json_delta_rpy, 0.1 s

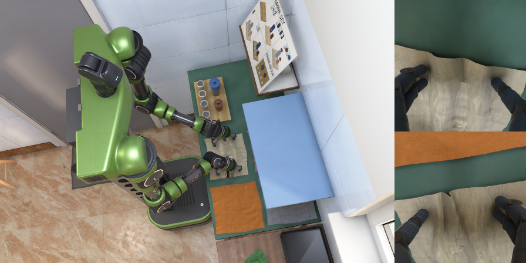R 373 -88 16, 0 1 -100, -99 11 0, 101, tips 0 -59 146, 12 60 146, -12 58 146. L 382 93 16, -1 0 -100, 100 5 -1, 99, tips 0 57 146, 12 -58 147, -12 -59 147. Base. Camera 350 -612 1825, -6 40 -91, 98 -16 -13

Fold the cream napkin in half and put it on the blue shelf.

{"right": {"grip": 0.48, "thumb": {"thumb_x": 0.0, "thumb_y": 9.4, "thumb_z": -0.8}, "index": {"index_x": 0.0, "index_y": -7.4, "index_z": 0.1}, "middle": {"middle_x": 0.0, "middle_y": -6.8, "middle_z": -1.2}}, "left": {"position": {"x": 0.2, "y": 0.1, "z": -1.0}, "grip": 0.45, "thumb": {"thumb_x": 0.0, "thumb_y": -6.6, "thumb_z": -0.9}, "index": {"index_x": 0.0, "index_y": 5.6, "index_z": -0.1}, "middle": {"middle_x": 0.0, "middle_y": 4.6, "middle_z": -0.1}}}
